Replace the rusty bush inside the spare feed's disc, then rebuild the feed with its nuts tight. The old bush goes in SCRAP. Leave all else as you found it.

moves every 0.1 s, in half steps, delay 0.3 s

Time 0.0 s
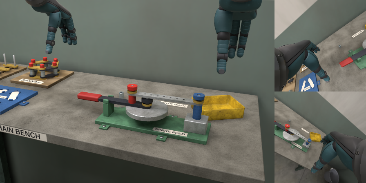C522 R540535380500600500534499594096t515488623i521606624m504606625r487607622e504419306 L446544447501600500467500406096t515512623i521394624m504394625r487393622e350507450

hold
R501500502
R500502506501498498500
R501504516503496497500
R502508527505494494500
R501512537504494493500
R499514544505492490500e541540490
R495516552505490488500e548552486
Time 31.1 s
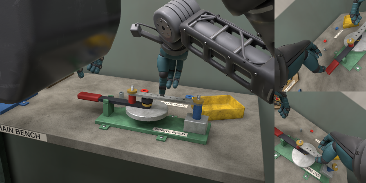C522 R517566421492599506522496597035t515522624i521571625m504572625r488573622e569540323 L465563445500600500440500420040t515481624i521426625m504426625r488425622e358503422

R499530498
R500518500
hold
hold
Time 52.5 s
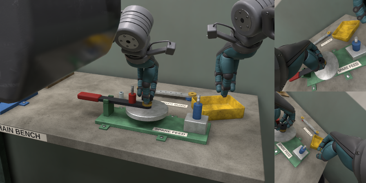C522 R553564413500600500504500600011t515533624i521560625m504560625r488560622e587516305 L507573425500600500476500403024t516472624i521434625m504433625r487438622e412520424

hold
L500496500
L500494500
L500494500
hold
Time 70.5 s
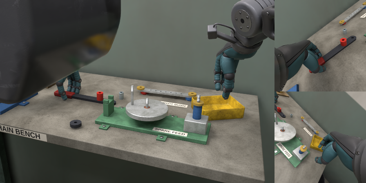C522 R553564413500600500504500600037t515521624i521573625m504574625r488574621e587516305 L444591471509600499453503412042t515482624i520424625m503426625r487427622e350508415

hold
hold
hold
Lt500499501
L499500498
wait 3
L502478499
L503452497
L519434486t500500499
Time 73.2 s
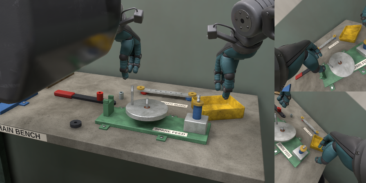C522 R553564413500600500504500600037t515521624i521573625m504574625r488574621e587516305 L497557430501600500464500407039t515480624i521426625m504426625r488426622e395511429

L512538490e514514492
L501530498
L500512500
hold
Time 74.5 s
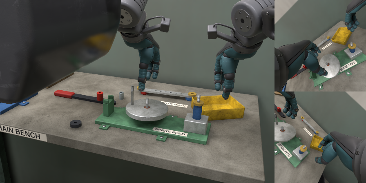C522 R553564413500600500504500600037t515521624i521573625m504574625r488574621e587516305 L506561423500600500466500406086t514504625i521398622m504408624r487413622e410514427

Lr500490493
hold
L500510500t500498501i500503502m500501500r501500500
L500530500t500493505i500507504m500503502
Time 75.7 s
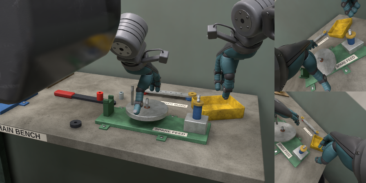C522 R553564413500600500504500600037t515521624i521573625m504574625r488574621e587516305 L506578423500600500466500406096t515533609i521373609m504372610r488372606e410520424

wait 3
L500512500
L501524498
L501530496
L501526498
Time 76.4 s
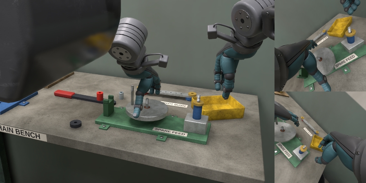C522 R553564413500600500504500600037t515521624i521573625m504574625r488574621e587516305 L506580423500600500466500406096t515534608i521373609m504372610r488372606e409521424

L499518498
hold
L500500500
Lt500497503i500505504m500506505r500504504
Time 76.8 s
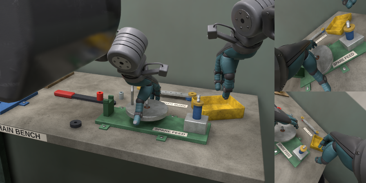C522 R553564413500600500504500600037t515521624i521573625m504574625r488574621e587516305 L507585422500600500466500406096t515534608i521373609m504372610r488372606e410523422

Lt500490509i500511509m500512510r500510509
Lt500489509i500511509m500512509r500511509
Lt501490506i500509507m500513508r500512508
Li500498498m500499499r500512508
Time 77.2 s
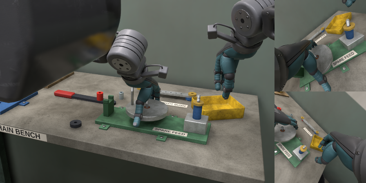C522 R553564413500600500504500600037t515521624i521573625m504574625r488574621e587516305 L506585422500600500466500406096t515532610i521375611m504375613r488374608e410523422

Lt500496501i500496496r500512506
Lt500496502r500502501
Lt500494504r501499499
Lt500493504
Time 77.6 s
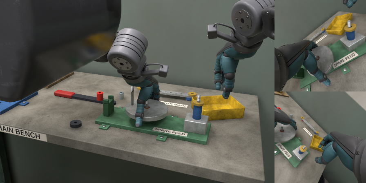C522 R553564413500600500504500600037t515521624i521573625m504574625r488574621e587516305 L507585423500600500466500406096t516521618i521380615m504382619r487387619e410523422

Lt500494503
Lt500490502
Lt500482504i499508504m500507502r501499499
Lt501463504i499517507m500512503
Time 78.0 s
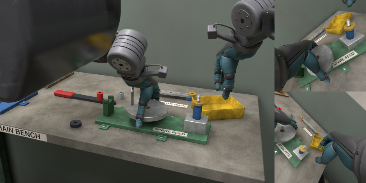C522 R553564413500600500504500600037t515521624i521573625m504574625r488574621e587516305 L506585422500600500466500406096t515515622i521377613m504380618r487385618e410523422

Lt501450499i499524508m501517503r501501500
Lt502453499m501517503r501505501
Lt502457499i499522507m501518503r501508502
Lr501509503
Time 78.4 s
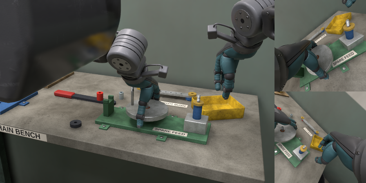C522 R553564413500600500504500600037t515521624i521573625m504574625r488574621e587516305 L507585422500600500466500406096t515505624i521380614m503381618r487383616e410523422

Lr501510503
hold
hold
L500498500
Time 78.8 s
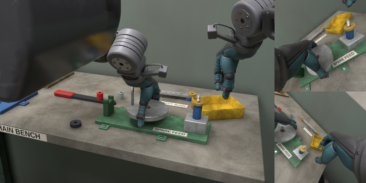C522 R553564413500600500504500600037t515521624i521573625m504574625r488574621e587516305 L506585422500600499466499406096t517504624i522381614m503382618r487385617e410523422

L499494502t498456499
L499490502
L501484502
hold
hold
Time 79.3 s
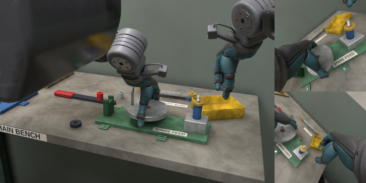C522 R553564413500600500504500600037t515521624i521573625m504574625r488574621e587516305 L506585422500600499466499406096t518504624i522381615m503382618r487386617e409523422

hold
Lt497456499i498520507r502509503
hold
hold
L501480502
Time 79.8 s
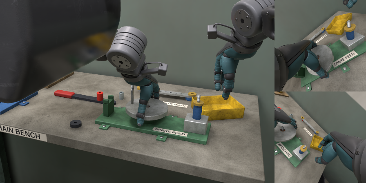C522 R553564413500600500504500600037t515521624i521573625m504574625r488574621e587516305 L506584422500600499466499406096t517504624i522381615m503382618r487386617e409523422

L501470502
L501462502i499519506r502510503e502482512
L501460502
L502434501
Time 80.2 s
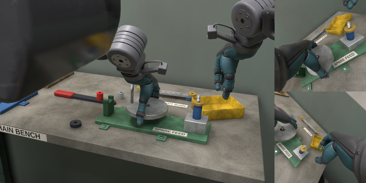C522 R553564413500600500504500600037t515521624i521573625m504574625r488574621e587516305 L506583422500600500466499406096t516504624i522381615m503382618r487386617e409523422

R499496502t500504500i500495500m500495500r500496500 L501416502
R489488505 L493410504
R473480508t500501500i500499500m500499500r500496500e499506517 L476424509e480468517
R442484515t501512498i499494499m501497499 L448448520t497456498i498518506m502517503r502511504e449472518
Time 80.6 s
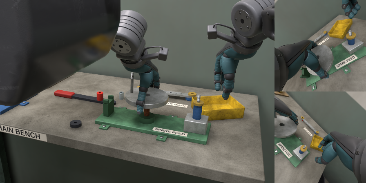C522 R553564413500600500504500600037t515521624i521573625m504573625r488574621e587517305 L506573422500600499466499406096t516504624i522382615m503382618r487386617e409520425

R417494521t500501500i500499500m500499500 L419472531e417478515
R393500526t501513497i500492498m500495499 L396492538e392484510
R385502528t499496501i500502500m500500501 L391494539m501517504r502507502e384482502
R387500528 L391496539e381480492
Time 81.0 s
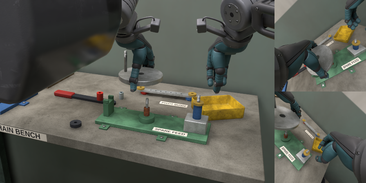C522 R548561414500600500504500600028t515526624i521569625m504570625r488569621e586518308 L502561424500600500466500406096t516504624i522382615m504382618r487386617e405514428

R390500529i500504501 L393494541e380474484
R395506525t500497501 L391496539i498517506r502510503e382470475
R406514522 L393494539e383466466
R436540515 L395494538500498500500e389464458
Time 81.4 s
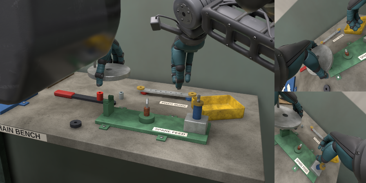C522 R523561420500600500504500600025t515527624i521568625m504568625r488569621e577532322 L478561432500600500466500406096t515504624i522382615m504382618r487385617e382511428

R467564510 L400494536e398464453
R490570503 L419494529t500456498e420470457
R498558501 L442494522e444476467
R501532502 L471492513e471484481
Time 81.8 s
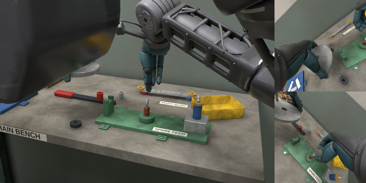C522 R507567424500600500504500600028t515525625i521568625m504568626r488569621e566540334 L456562440500600500467500406096t515504624i522382615m504382618r487385617e358505421

Le490492495
L501492502
Li497516505m501518503r502511504
hold
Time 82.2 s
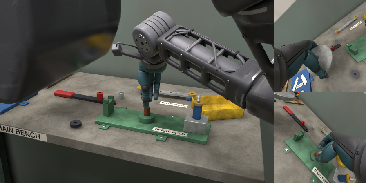C522 R506576424500600500504500600028t515525625i521568625m504568626r488569621e564543331 L445562444500600500467500406096t515504624i522382615m504382618r487385617e346500414

R501500502
Lr502507502
hold
hold
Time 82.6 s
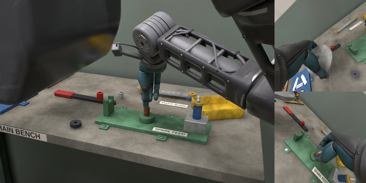C522 R506576424500600500504500600028t515525625i521568625m504568626r488569621e564543331 L445562444500600500467500406096t515504624i522382615m504382618r487386617e346500414

Lt500457499r502509503
hold
R501498504 L501492504
hold
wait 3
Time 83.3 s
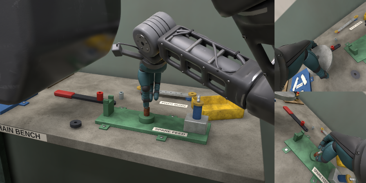C522 R506576424500600500504500600028t515525625i521568625m504568626r488569621e564543331 L445562444500600500467500406096t516504624i521382615m504382618r487386617e346500415

R499512502
R499526504
R499534502
R499528502
R501516502
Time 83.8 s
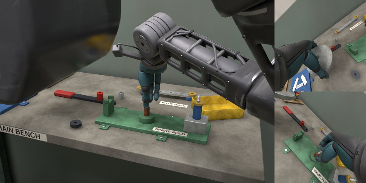C522 R506578425500600500504500600028t515525625i521568625m504568626r488569621e564543331 L445562444500600500467500406096t516504624i521382615m504382618r487386617e346500415

R501506502
Lt498456498i497515505r502510503
Rt500506500i500496501m500495500r500496500
hold
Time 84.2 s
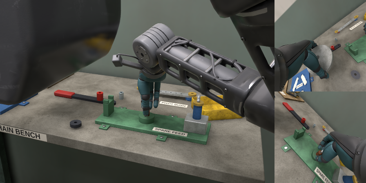C522 R506583425500600500504500600028t515525625i521568625m504568626r488569621e563544330 L445562444500600500467500406096t516504624i521382615m504382618r487386617e346500415

Rt500506500i500495500m500494500r500496500
Rt500505500i500493500m500494500r500496500
Rt500505500i500493500m500494500r500496500
Rt500505500i500493500m500494500r500496500
Rt500500499i500493499r500496500
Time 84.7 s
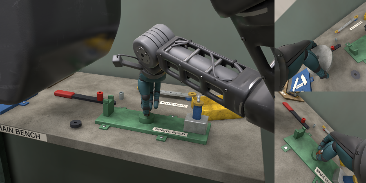C522 R506583425500600500504500600017t515531625i521564626m504563626r488565621e563544330 L445562444500600500467500406096t516504624i521381614m504382618r487386617e346500415

Rt500505499i500496499m500498499r500490500
Rt501511497i500496498m500498498
Rt501515496i499495498m500498498
Rt501511496i499496498 Li498514505r503511504
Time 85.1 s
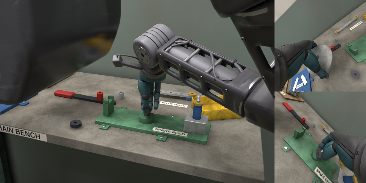C522 R506583425500600500504500600009t515533625i521557626m504558626r488560621e563544330 L445562444500600500467500406096t516504624i521381614m504382618r487386617e346500415

Rt501509497i499495498 Lt497457498
Rm501496498
Rt500509497 Lr503509503
hold
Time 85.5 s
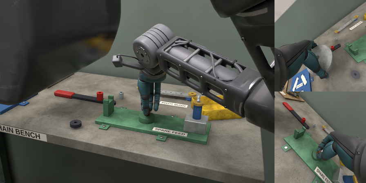C522 R506583425500600500504500600007t515535624i521557626m504558626r488551621e563544330 L445562444500600500467500406096t516504624i521381614m504382618r487386617e346500415

hold
R501476502
R501454502
R501430504
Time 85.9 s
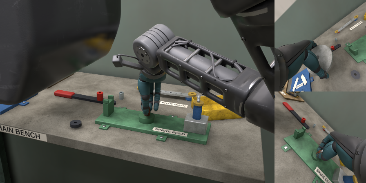C522 R506583425500600500504500600007t515535624i521557626m504558625r488551621e563544330 L445562444500600500467500406096t516504624i521381614m504382618r487386618e346500415

R501426504
R506432505
R515452508500504500500t500511497i500494498
R538482516500512500500t500509498i500495499
